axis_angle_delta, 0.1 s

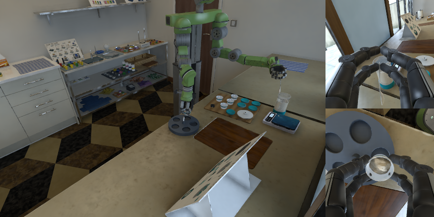R 555 -484 84, 0 0 -100, -56 83 0, 32, tips 18 -23 146, 18 24 146, -18 25 146, -18 -24 146. L 710 183 217, 72 -69 0, -67 -70 -26, 0, tips 18 7 146, 18 -6 146, -18 -7 146, -18 8 147. Base. Camera 1383 -1098 759, -75 39 -54, 49 87 -5

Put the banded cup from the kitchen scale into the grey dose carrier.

right position: -0.1 0.1 -0.3; gripper: 1.7; thumb: 0.0 0.5 -0.2; index: 0.2 -0.6 -0.1; middle: 0.2 -0.7 -0.2; ring: 0.2 0.7 -0.2
left position: 0.0 0.0 0.0; thumb: 0.0 -0.1 -0.1; index: 0.0 0.3 -0.1; middle: 0.0 0.4 -0.2; ring: 0.0 -0.4 -0.2
